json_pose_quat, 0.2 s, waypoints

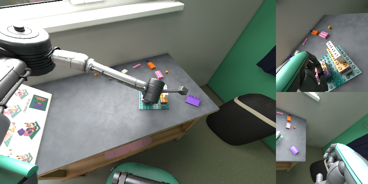R 380 -298 355, 1 0 -100, 100 0 1, 28, tips 16 17 107, 16 76 108, 7 43 74, -10 40 66, -22 40 59. L 484 30 56, 0 0 -100, -98 -20 0, 4, tips 17 -32 107, 18 -59 108, 7 -45 63, -10 -43 56, -22 -42 50. Base. Head 12 40. Camera 175 17 508, 59 16 -79, 20 -98 -5
{"right": {"position": [0.380, -0.298, 0.355], "rotation": [0.002, 0.708, 0.706, 0.003], "gripper": 0.028, "thumb": [0.016, 0.017, 0.107], "index": [0.016, 0.076, 0.108], "middle": [0.007, 0.043, 0.074], "ring": [-0.010, 0.040, 0.066], "little": [-0.022, 0.040, 0.059]}, "left": {"position": [0.484, 0.030, 0.056], "rotation": [0.001, 0.775, -0.632, -0.002], "gripper": 0.004, "thumb": [0.017, -0.032, 0.107], "index": [0.018, -0.059, 0.108], "middle": [0.007, -0.045, 0.063], "ring": [-0.010, -0.043, 0.056], "little": [-0.022, -0.042, 0.050]}, "base": [0.000, 0.000, 0.000], "head": [0.210, 0.697]}

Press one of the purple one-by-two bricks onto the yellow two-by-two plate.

{"right": {"position": [0.380, -0.298, 0.356], "thumb": [0.015, 0.017, 0.107]}, "left": {"position": [0.484, 0.031, 0.055], "rotation": [0.005, 0.776, -0.630, 0.003], "gripper": 0.000, "thumb": [0.018, -0.038, 0.104], "index": [0.019, -0.052, 0.105], "little": [-0.022, -0.042, 0.051]}}
